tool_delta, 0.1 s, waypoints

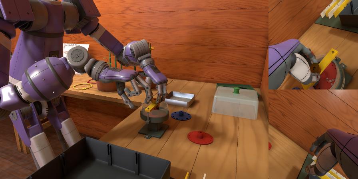R 13 223 585, 45 88 -14, 84 -47 -27, 39, tips 15 20 124, 24 74 125, 6 74 126, -10 40 66. L 84 292 797, 0 100 0, -69 0 72, 22, tips 15 -28 124, 24 -66 125, 6 -64 125, -10 -41 57. Base. Camera 434, 0 30 95, 100 1 0

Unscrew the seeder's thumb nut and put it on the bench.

R500501501500499499501t500500500i500500500m500500500r500500500 L500499500500500468485t504481494i498512496m500509496r499499499 B500500500
